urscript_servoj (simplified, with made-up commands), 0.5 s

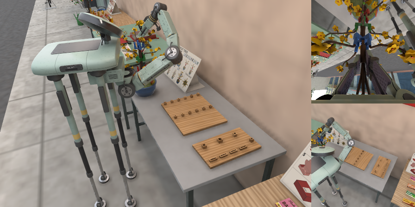R joints -1 115 -53 87 -33 94 141, 355 391 505, -58 31 -76, -44 -90 -2, 13. Torso joints 601. Base. Camera 390 -1379 1070, 1 83 -56, 99 -6 -8
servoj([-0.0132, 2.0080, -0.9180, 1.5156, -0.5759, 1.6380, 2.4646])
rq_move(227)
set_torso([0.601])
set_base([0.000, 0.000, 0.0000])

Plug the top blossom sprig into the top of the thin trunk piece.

servoj([-0.0490, 1.9853, -0.9269, 1.5867, -0.6105, 1.5334, 2.5788])
rq_move(255)
